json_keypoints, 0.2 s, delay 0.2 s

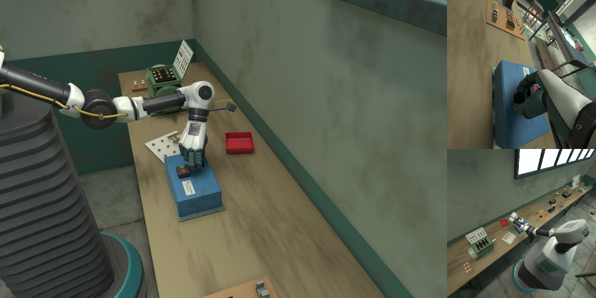R 508 -321 98, 0 0 -100, -68 -73 0, 31, tips 15 24 125, 24 69 125, 7 70 125, -10 40 66, -21 39 59. Base. Camera 191 -1047 747, 39 70 -60, 87 -50 -1
{"arm": {"points": [507.8, -320.7, 217.5, 525.0, -302.5, 97.4, 490.3, -339.8, 97.6], "thumb": [15.1, 23.5, 124.7], "index": [23.9, 69.1, 125.0], "middle": [6.6, 69.7, 125.1], "ring": [-10.0, 40.5, 65.8], "little": [-21.0, 39.4, 59.1]}, "base": [0.0, 0.0, 0.000]}

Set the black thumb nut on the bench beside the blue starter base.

{"arm": {"points": [508.5, -320.3, 217.7, 523.1, -304.7, 97.6, 493.3, -336.7, 97.8], "thumb": [15.1, 29.5, 123.7], "index": [23.9, 65.1, 125.0], "middle": [6.6, 64.7, 125.1], "ring": [-10.1, 40.4, 65.9], "little": [-20.7, 39.4, 59.2]}}
